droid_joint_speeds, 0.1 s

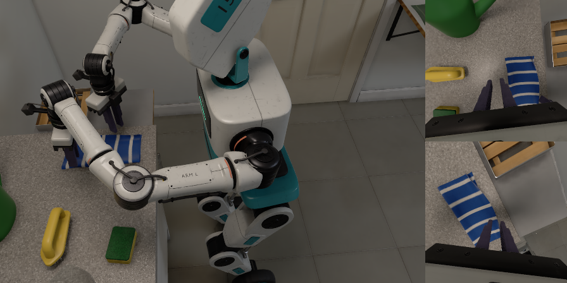R joints 106 37 -96 107 -76 90 -68, 420 -135 63, 0 0 -100, -67 -74 0, 22. L joints 97 9 -76 71 -95 102 -125, 540 19 117, 14 -2 -99, -11 -99 0, 23. Torso joints 329. Base. Camera 267 755 1021, -12 -61 -78, -98 20 -1

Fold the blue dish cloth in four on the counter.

[-0.01, -0.33, -0.09, -0.73, 0.01, -0.01, 0.77, 0.83, 0.22, 0.46, -0.26, 0.28, 0.46, -0.01, -0.11, 0.82, -0.010, 0.000, 0.000, 0.00]
